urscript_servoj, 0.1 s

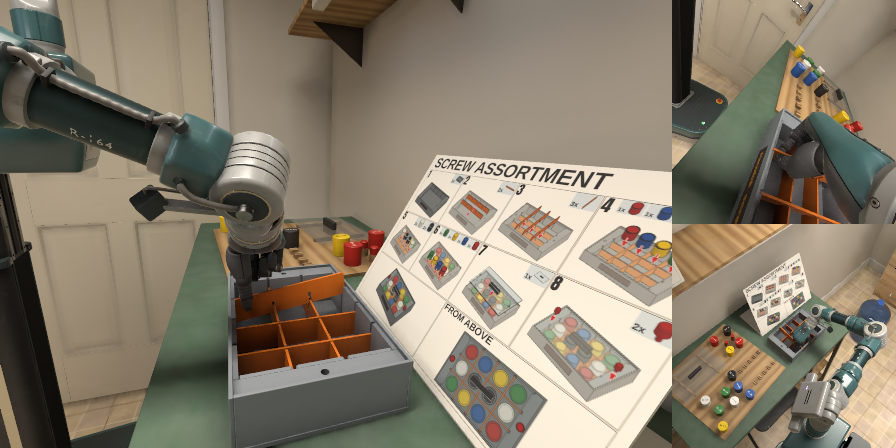R joints 50 96 -73 91 137 -69 -102, 353 -441 936, 1 6 -100, 19 98 6, 0, tips 15 42 124, 16 54 126, 6 45 64, -10 42 57, -22 42 51. Torso joints 737. Base. Camera 284 -881 1162, 42 88 -25, 91 -42 3
servoj([0.8736, 1.6754, -1.2791, 1.5874, 2.3974, -1.1996, -1.7717])
rq_move(255)
set_thumb([0.015, 0.042, 0.124])
set_index([0.016, 0.054, 0.126])
set_middle([0.006, 0.045, 0.064])
set_ring([-0.010, 0.042, 0.057])
set_little([-0.022, 0.042, 0.051])
set_torso([0.737])
set_base([0.000, 0.000, 0.0000])

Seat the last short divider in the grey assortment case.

servoj([0.8720, 1.6730, -1.2778, 1.5832, 2.3978, -1.2006, -1.7737])
set_thumb([0.019, 0.069, 0.110])
set_index([0.022, 0.025, 0.110])
set_middle([0.006, 0.045, 0.063])
set_ring([-0.011, 0.042, 0.056])
set_little([-0.022, 0.042, 0.050])
set_base([0.000, 0.000, 0.0001])
